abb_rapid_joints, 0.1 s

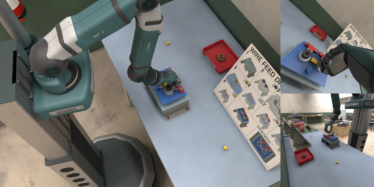R joints -7 62 135 -55 0, 424 63 991, 2 1 -100, 99 13 2, 23, tips 15 28 124, 24 67 125, 6 66 125. Torso joints 937. Base. Camera 315 -617 2138, -1 51 -86, 98 -18 -12
MoveAbsJ [-7.4,61.9,134.7,-55.0,0.2], vmax, fine, tool0;
g_MoveTo 23.1;
Set_thumb [15.4,28.4,123.8];
Set_index [23.7,66.6,125.2];
Set_middle [6.4,66.4,124.6];
Set_torso [937.1];
Set_base [0.0,0.0,0.0];

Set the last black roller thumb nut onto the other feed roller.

MoveAbsJ [-7.5,63.0,134.2,-55.4,0.2], vmax, fine, tool0;
g_MoveTo 8.1;
Set_thumb [16.3,39.3,120.8];
Set_index [22.9,60.2,123.0];
Set_middle [6.2,61.7,122.9];
